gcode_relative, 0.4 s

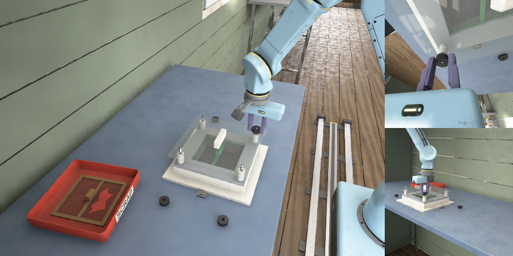R 438 -159 97, -1 1 -100, 99 -10 -1, 25. Base. Camera 337 546 585, 31 -75 -58, -92 -38 0

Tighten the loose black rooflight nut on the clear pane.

G91 G1 X-5.5 Y-8.1 Z-0.2 A-0.3 B0.2 C-48.5 S0.0
